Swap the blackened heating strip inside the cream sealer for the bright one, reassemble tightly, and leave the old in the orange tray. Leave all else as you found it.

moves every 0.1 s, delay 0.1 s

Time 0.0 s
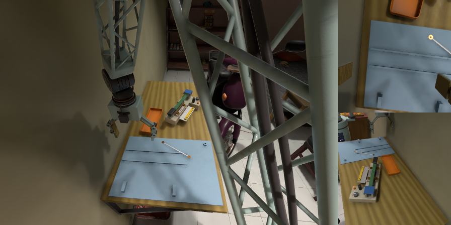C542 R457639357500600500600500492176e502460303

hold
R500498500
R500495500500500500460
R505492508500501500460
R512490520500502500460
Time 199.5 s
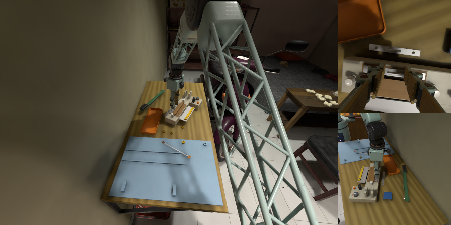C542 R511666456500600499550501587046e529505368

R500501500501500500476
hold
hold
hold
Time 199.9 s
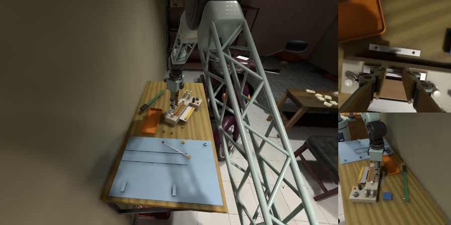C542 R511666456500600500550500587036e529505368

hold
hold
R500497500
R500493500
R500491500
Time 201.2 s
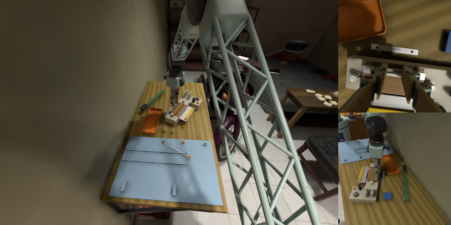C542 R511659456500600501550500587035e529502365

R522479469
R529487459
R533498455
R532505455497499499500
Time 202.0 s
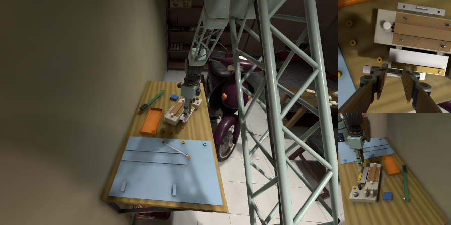C542 R534660424499600501549499587035e542482350

R512543484
R507539491
R502527496
R500515500
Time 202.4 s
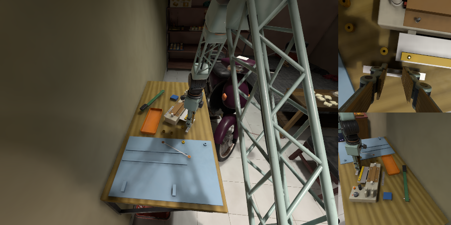C542 R539677417500600499549501587035e544489357

R500506500
R500504500501500500511
hold
hold
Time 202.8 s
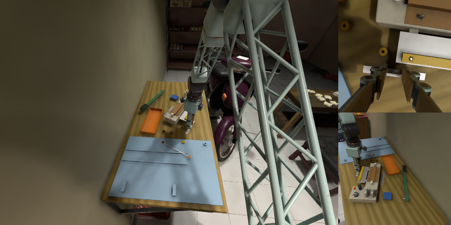C542 R539680417500600500549500587035e544492360

hold
hold
hold
R500494500500501500500
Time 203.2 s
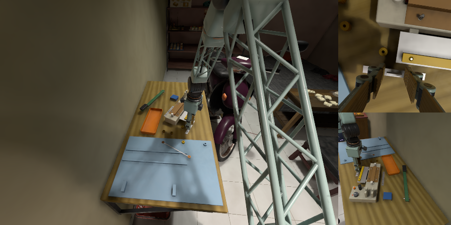C542 R539680417500600500549500587046e544492360

R500485500500503500492
R499471502500513500500
R497460505500525500500
R493453512499532500500
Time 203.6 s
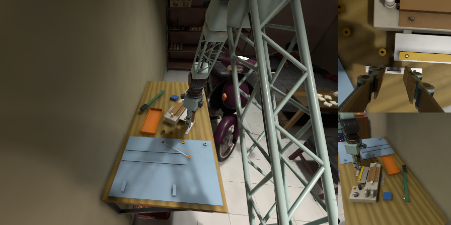C542 R538671418500600501560499580039e544488356

R488454520499535500500
R482463531499537500500
R477473539499538500500
R473487545500538500500
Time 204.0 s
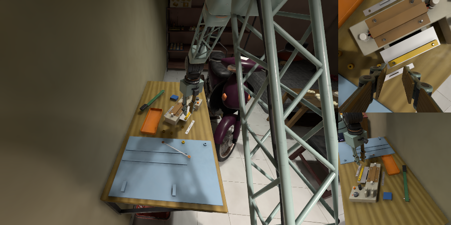C542 R533653428500600500592500539038e542481349

R473498547500538500500
R474508545501538501500
R477515541501536501500
R483516528502533501500
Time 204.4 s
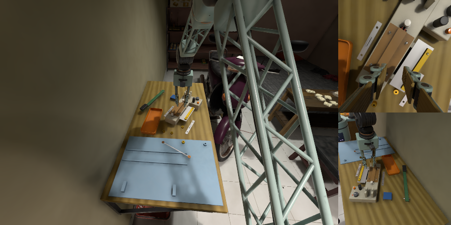C542 R522653446501600498599499483038e536490357

R490513516502529500500
R496508506502518500500
R498504502502506501500
hold
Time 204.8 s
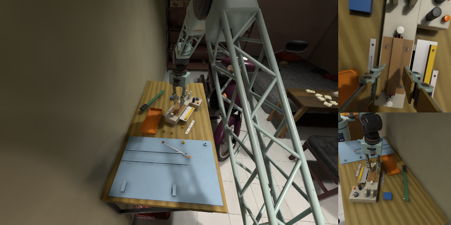C542 R518657453501600499587499451038e533498363

hold
R500508501
R500516500
R500521500
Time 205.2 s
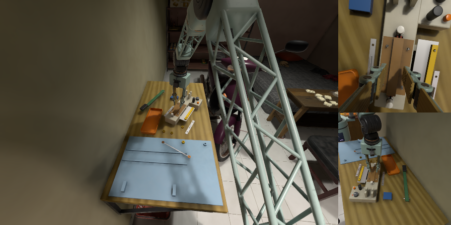C542 R518659453500600500587500451038e533498363

R500520500
R500514501
R500508500
R500504499
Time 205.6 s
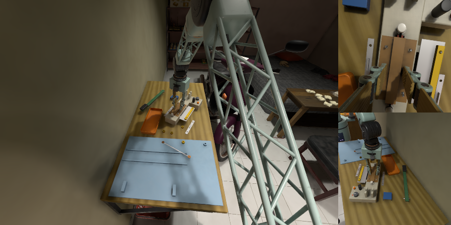C542 R518666453500600500587500451038e533502366

R500502500501500500480
hold
R500500500
hold
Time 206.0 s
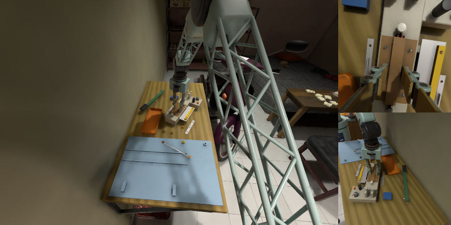C542 R518667453500600500587500451028e533502367

hold
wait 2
R500499500
R500496500
R500493500
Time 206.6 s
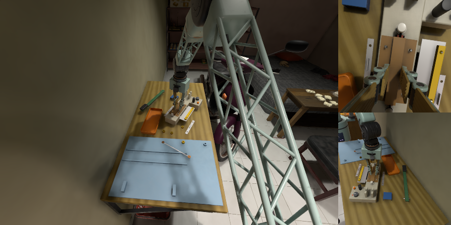C542 R518667453500600500587500451025e533502367

R500490500
R500488500
R499485502
R491482509
